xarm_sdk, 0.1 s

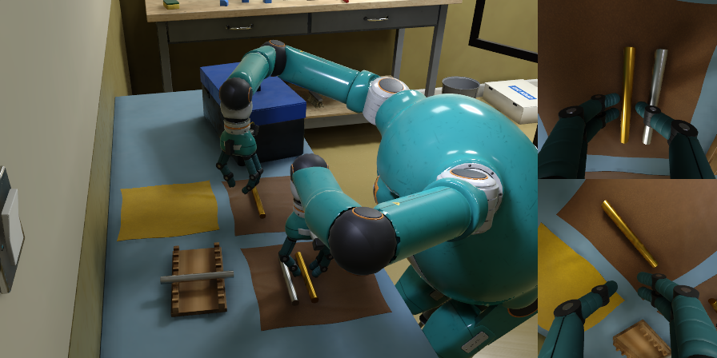R 481 -132 89, 0 0 -100, -82 57 0, 26, tips 0 -22 145, 12 21 146, -12 22 146. L 364 133 29, 0 0 -100, 100 7 0, 21, tips 0 20 146, 12 -18 146, -12 -18 147. Base. Camera 548 1032 788, -10 -86 -51, -99 12 0
right.set_servo_cartesian([481.4, -132.2, 88.9, 179.8, -0.2, -124.7])
right.set_gripper_position(178)
right.move_thumb(0.0, -22.2, 145.5)
right.move_index(11.5, 21.2, 146.4)
right.move_middle(-11.5, 21.6, 146.4)
left.set_servo_cartesian([363.8, 133.1, 28.9, 179.9, -0.1, 93.9])
left.set_gripper_position(142)
left.move_thumb(0.0, 19.8, 145.9)
left.move_index(11.5, -18.3, 146.3)
left.move_middle(-11.5, -18.5, 146.6)
base.move(0.0, 0.0, 0.0)

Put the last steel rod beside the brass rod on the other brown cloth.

right.set_servo_cartesian([492.3, -107.4, 90.9, 180.3, -0.1, -130.7])
right.set_gripper_position(179)
right.move_index(11.5, 21.1, 146.4)
right.move_middle(-11.5, 21.4, 146.4)
left.set_servo_cartesian([363.8, 133.1, 43.9, 179.8, -0.1, 93.8])
left.set_gripper_position(144)
left.move_thumb(0.0, 19.8, 146.0)
left.move_index(11.5, -17.9, 146.2)
left.move_middle(-11.5, -18.1, 146.5)
